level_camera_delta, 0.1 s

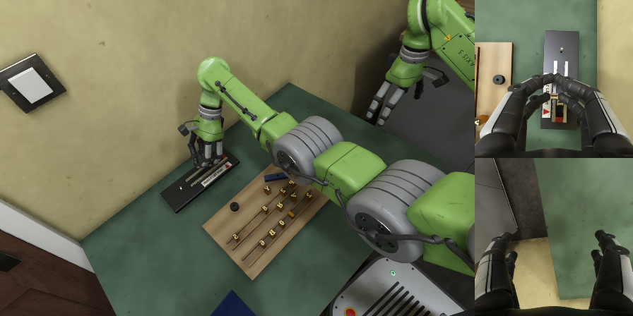R 344 573 569, 0 100 0, -82 0 -58, 126, tips 18 -74 147, 18 74 147, -18 74 147, -18 -74 147. L -198 617 470, -33 89 -32, -67 2 74, 0, tips 18 5 145, 18 -5 145, -18 -13 146, -18 15 146. Base. Camera 703, -12 79 60, 99 16 0

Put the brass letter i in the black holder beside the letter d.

R500500500500500500500 L493506512502502501500t500490494i500516492m500519491r500481491 B500500500
